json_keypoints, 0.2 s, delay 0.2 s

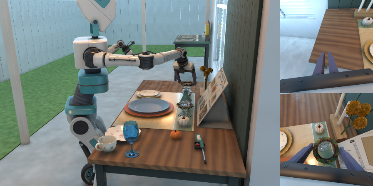R 673 -78 156, 32 39 -87, 77 -64 0, 104. L 443 481 169, 65 -4 -75, -6 -100 0, 13. Base. Camera 84 -1848 679, 14 94 -31, 99 -15 -3
{"right": {"points": [635.3, -124.1, 260.3, 625.7, -38.1, 156.5, 721.1, -117.7, 156.1]}, "left": {"points": [364.4, 484.8, 260.0, 442.1, 464.1, 169.4, 444.0, 497.0, 169.5]}, "base": [0.0, 0.0, 0.000]}

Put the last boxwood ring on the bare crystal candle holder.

{"right": {"points": [651.5, -86.0, 245.5, 637.4, -2.9, 141.3, 735.0, -71.7, 141.6]}, "left": {"points": [364.2, 484.8, 260.1, 441.9, 463.9, 169.5, 443.9, 496.9, 169.6]}}
